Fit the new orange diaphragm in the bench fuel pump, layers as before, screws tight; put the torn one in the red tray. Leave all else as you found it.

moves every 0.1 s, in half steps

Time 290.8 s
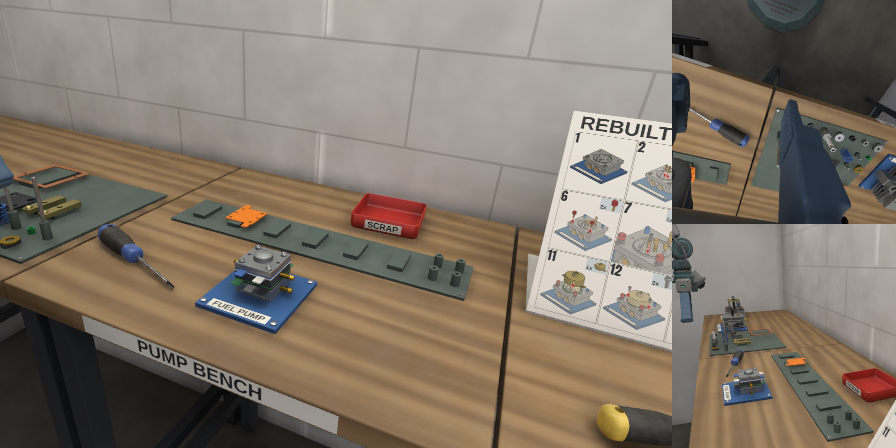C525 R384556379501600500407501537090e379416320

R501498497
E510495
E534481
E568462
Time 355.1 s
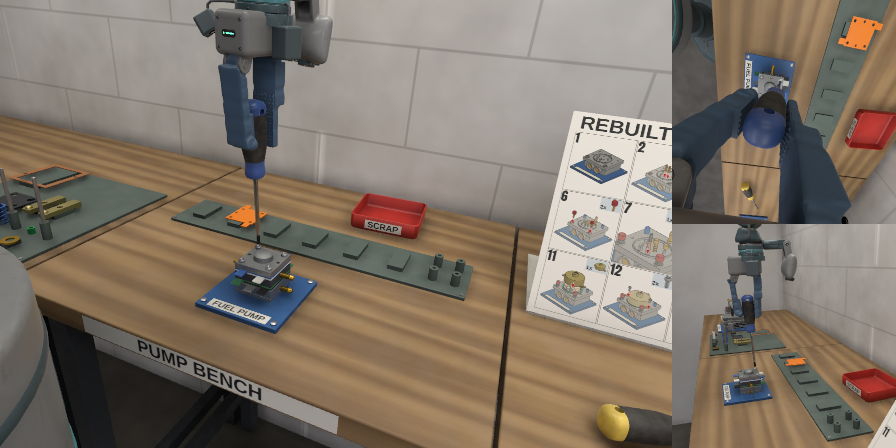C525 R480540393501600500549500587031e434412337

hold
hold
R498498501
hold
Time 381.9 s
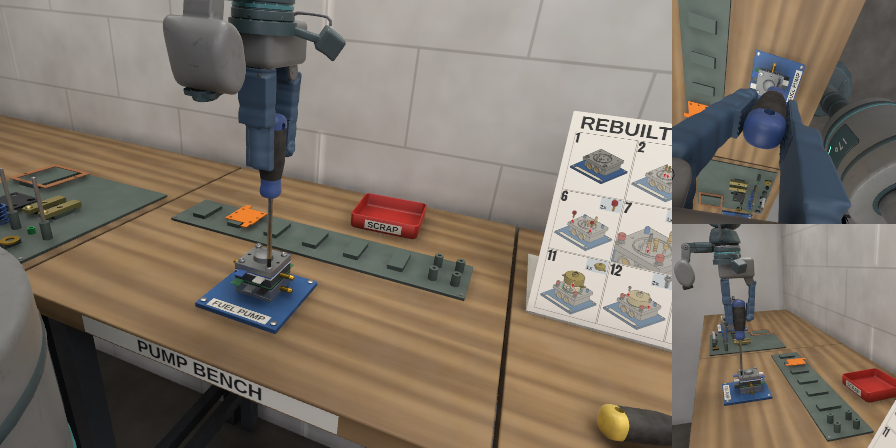C525 R482542375500600500460500408031e433409329

R499494498
R497488499500508500500
R496486502500548500500
R494490505500590500500
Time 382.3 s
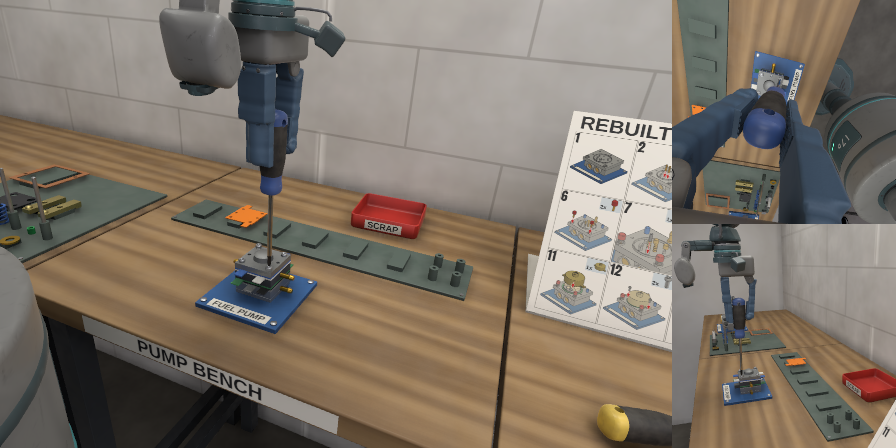C525 R482540376500600500456500410031e432409328

R493496509500614500500
R495498510498618501500
R498498509499618502500
R498498508501618503500
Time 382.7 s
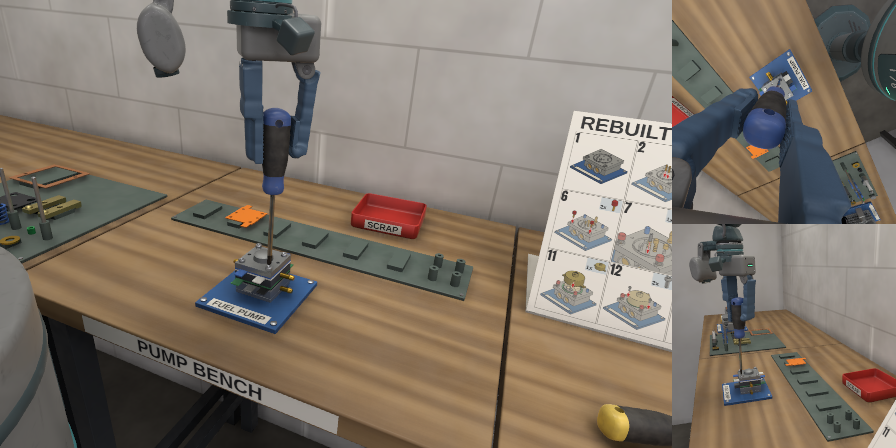C525 R481540378500600500402500479031e432409329

R501496506502618500500
R504496506500618500500
R507496507500618500500
R507498506500618500500
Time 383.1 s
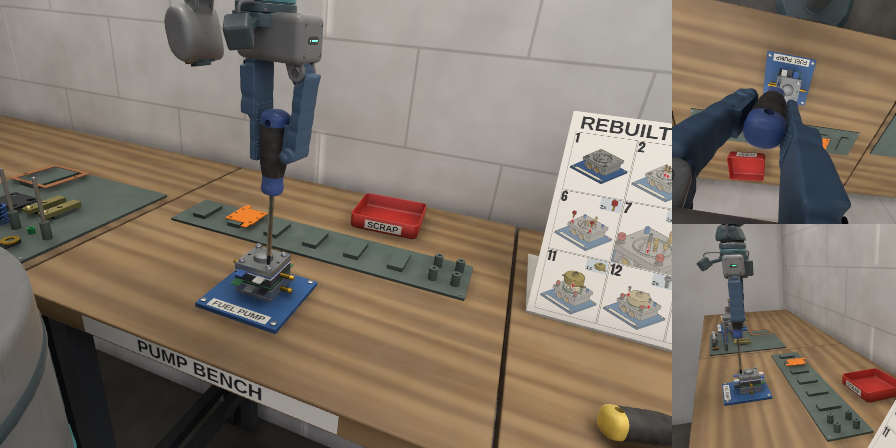C525 R482540379500600500413500550031e433410330

R508498501500618500500
R508498500499618501500
R508496498499618502500
R509496497500618500500
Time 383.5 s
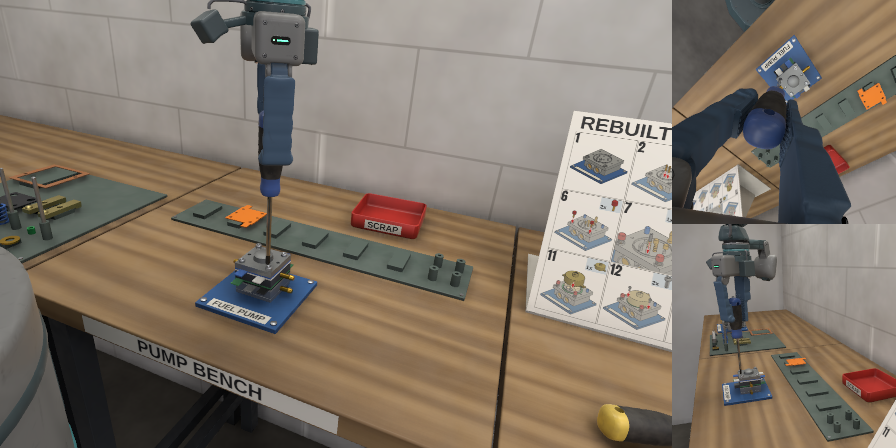C525 R485540380499600500490500599031e434410331

R509498493500618500500
R505498491500612500500
R503498495500572500500
R499498498499528498500
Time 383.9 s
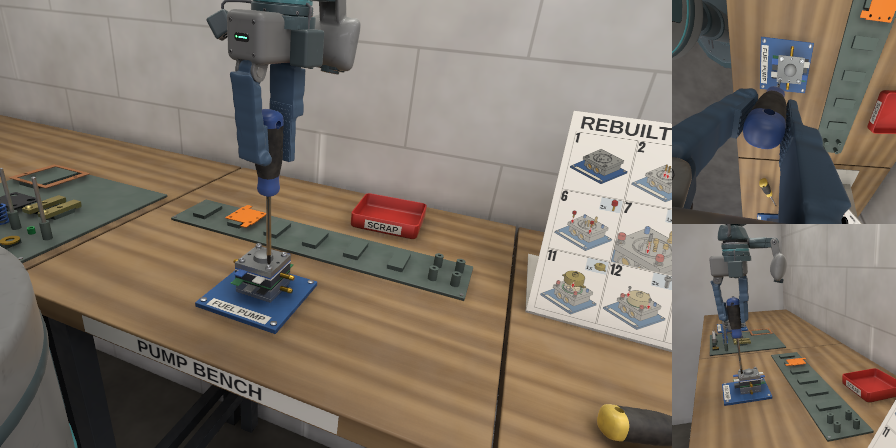C525 R486540379500600501558500581031e435410330

hold
R496498498500500500500
hold
hold
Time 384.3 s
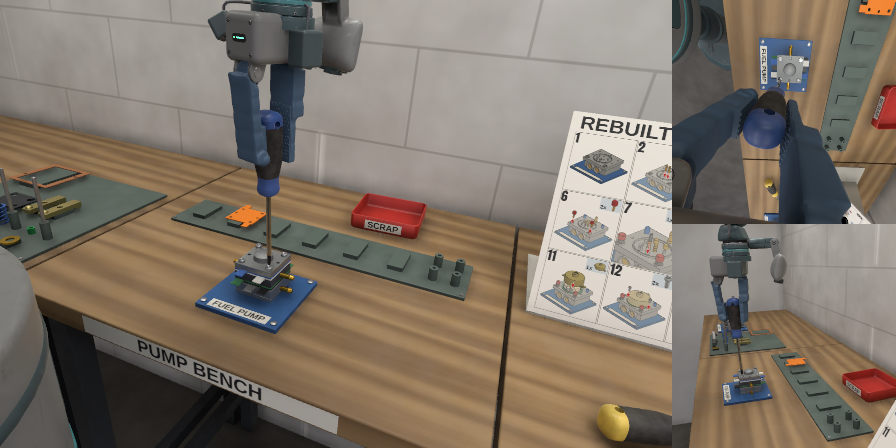C525 R486540379500600500560500580031e435410330

hold
R496498498
R495504496500502500500
R496508498500494500500
R494506502500452500500
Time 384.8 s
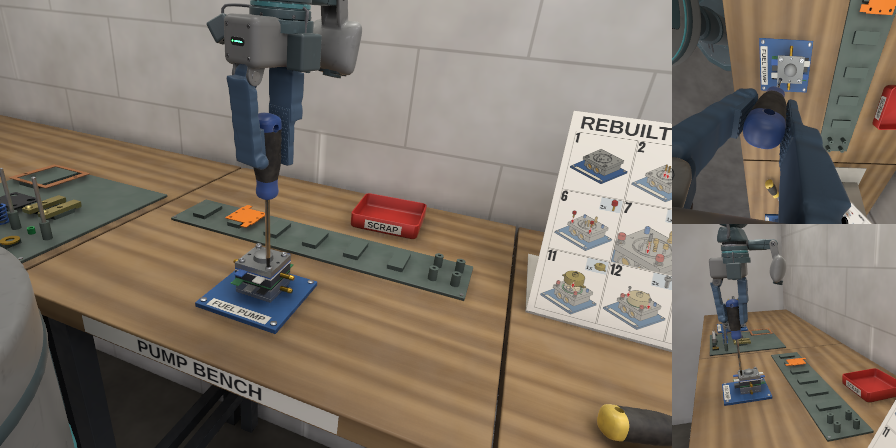C525 R486541379500600501559499581031e435411331

R492502506500408500500
R488500507500384500500
R487500504500378500500
R486500501500378500500
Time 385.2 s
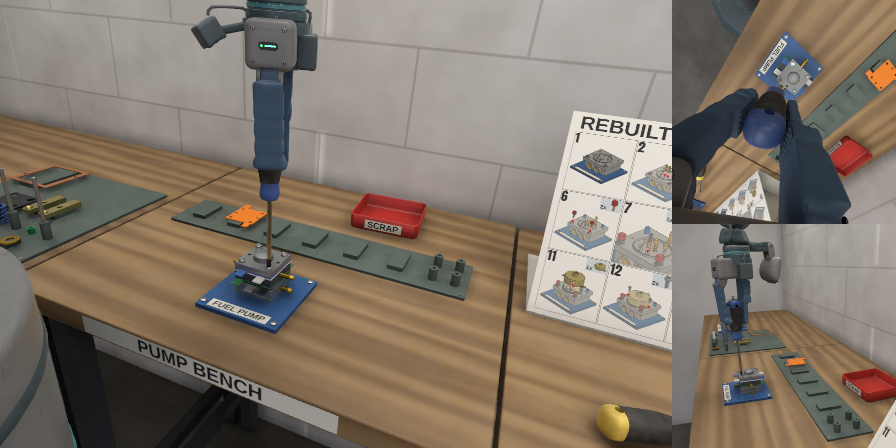C525 R485542380500600500501500600031e435411331

R486500498500378500500
R487500495500378500500
R488500493500378500500
R490500490500378500500
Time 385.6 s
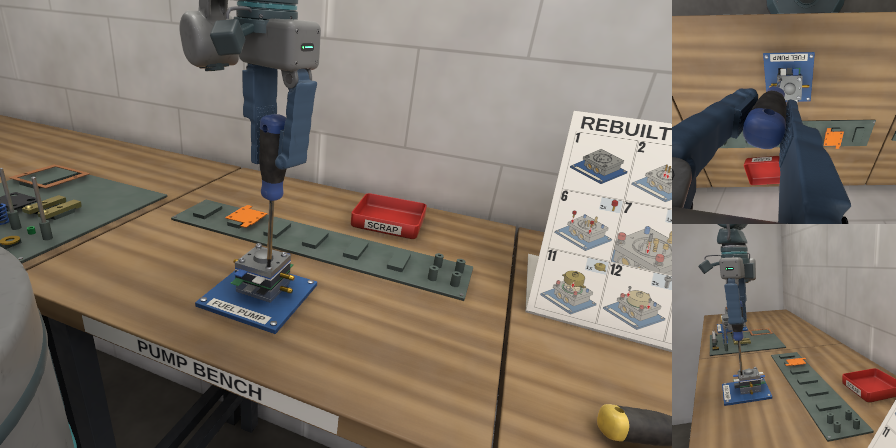C525 R482541380500600500418500557031e433410331

R491500490500378500500
R493500488500378500500
R496500487500378500500
R497500486500378500500
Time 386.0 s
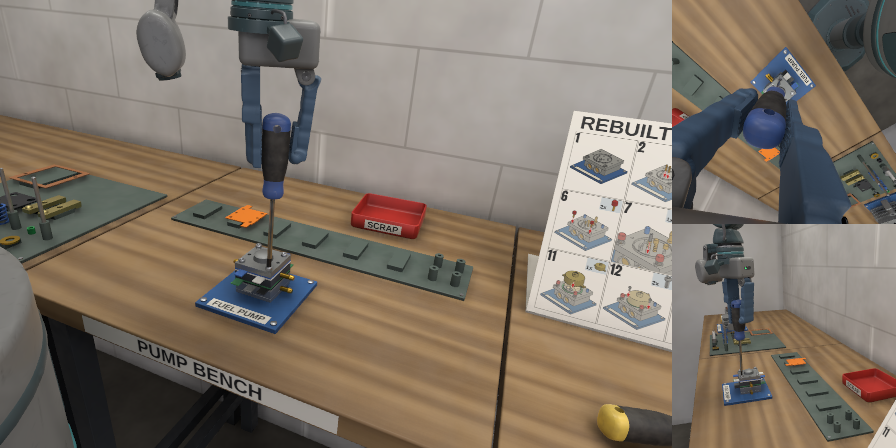C525 R481541378500600501403500474031e433410329

R499500487499378498500
R502500488499378497500
R505500488498378499500
R507500490500378500500
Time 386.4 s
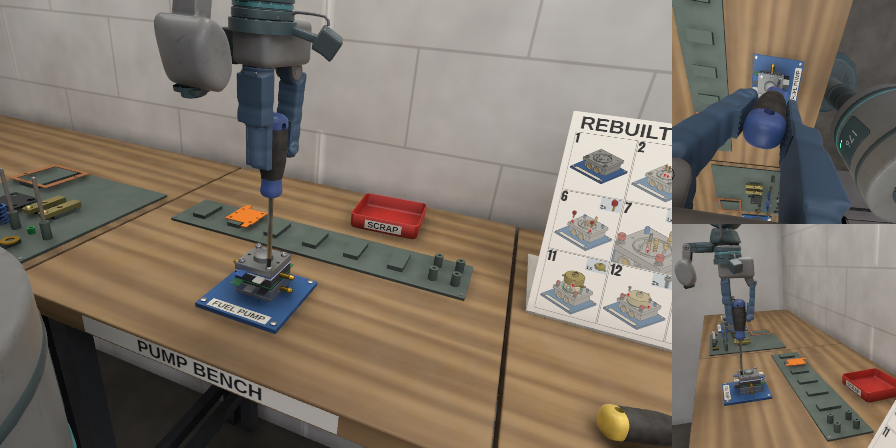C525 R482541376499600500457500410031e433410329

R507500492501378497500
R509500494502378498500
R508500498500386498500
R506500499500426498500
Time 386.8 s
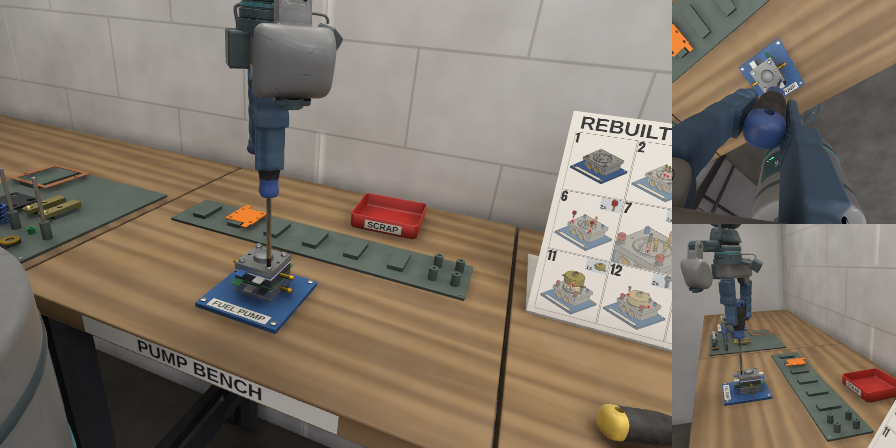C525 R484541375499600500540500408031e434410329

R501500498501470498500
hold
R498500499
hold
